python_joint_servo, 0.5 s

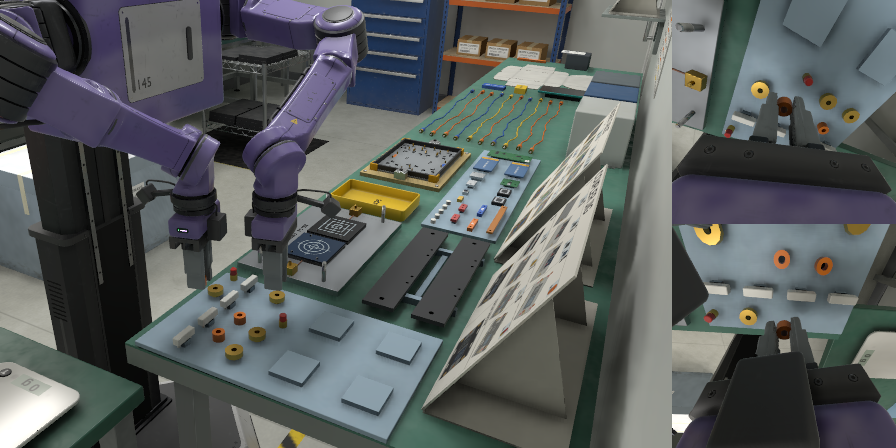R joints 103 45 45 138 -93 -70 100, 292 -152 78, 1 0 -100, 26 -97 0, 19. L joints 89 -1 66 87 -68 -78 -55, 401 -94 78, 1 0 -100, 26 -97 0, 19. Torso joints 821. Base. Camera 846 -834 597, -38 82 -44, 90 44 4
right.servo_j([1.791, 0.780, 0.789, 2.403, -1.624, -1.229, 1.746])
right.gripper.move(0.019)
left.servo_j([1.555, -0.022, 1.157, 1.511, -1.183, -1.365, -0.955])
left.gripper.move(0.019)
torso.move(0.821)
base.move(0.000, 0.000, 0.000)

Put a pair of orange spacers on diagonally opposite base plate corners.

right.servo_j([1.700, 0.276, 1.023, 2.163, -1.417, -1.271, 1.994])
right.gripper.move(0.010)
left.servo_j([1.641, 0.419, 1.088, 1.876, -1.280, -1.320, -1.048])
left.gripper.move(0.009)
torso.move(0.820)
